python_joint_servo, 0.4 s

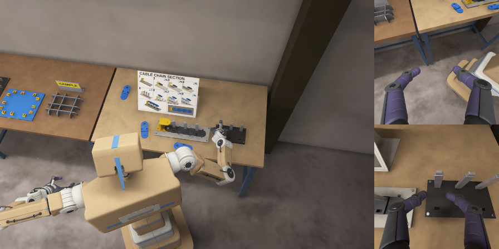R joints -27 37 30 95 -29 -36 149, 319 -634 87, 58 -35 -74, -52 -86 0, 39, tips 0 -28 146, 0 27 146. L joints 4 104 -60 128 4 4 149, 279 362 190, 48 -50 -72, -72 -70 0, 68, tips 0 43 146, 0 -42 147. Torso joints 667. Base. Camera -540 -95 1895, 47 -17 -87, -36 -93 -1
right.servo_j([-0.475, 0.650, 0.528, 1.663, -0.505, -0.631, 2.596])
right.gripper.move(0.039)
right.move_thumb(0.000, -0.028, 0.146)
right.move_index(0.000, 0.027, 0.146)
left.servo_j([0.063, 1.815, -1.045, 2.231, 0.072, 0.066, 2.609])
left.gripper.move(0.068)
left.move_thumb(0.000, 0.043, 0.146)
left.move_index(0.000, -0.042, 0.147)
torso.move(0.667)
base.move(0.000, 0.000, 0.000)

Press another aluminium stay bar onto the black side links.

right.servo_j([-0.348, 0.662, 0.436, 1.459, -0.433, -0.541, 2.497])
right.move_thumb(0.000, -0.028, 0.145)
right.move_index(0.000, 0.028, 0.146)
left.servo_j([0.063, 1.816, -1.047, 2.232, 0.074, 0.066, 2.608])
left.gripper.move(0.069)
left.move_index(0.000, -0.043, 0.146)
